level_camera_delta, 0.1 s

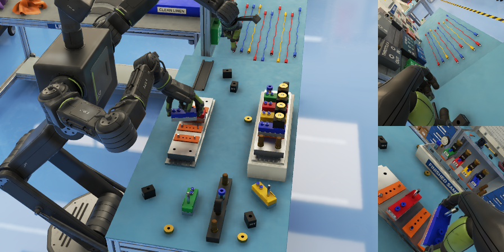R -50 1000 1347, 0 100 1, 100 0 5, 79, tips 16 1 125, 24 95 126, 6 95 125, -10 42 56, -22 42 51. L 152 990 1763, 1 100 3, -24 3 -97, 24, tips 17 -20 106, 16 -74 107, 7 -44 74, -10 -40 66, -21 -39 60. Base. Camera 1122, -2 62 79, 100 3 0

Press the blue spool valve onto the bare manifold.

R507522478499522500485t500521500i499488501m500490499r500501500l500500500 L500500500500500500500t500500500i500500500m500500499r500500500l500500499
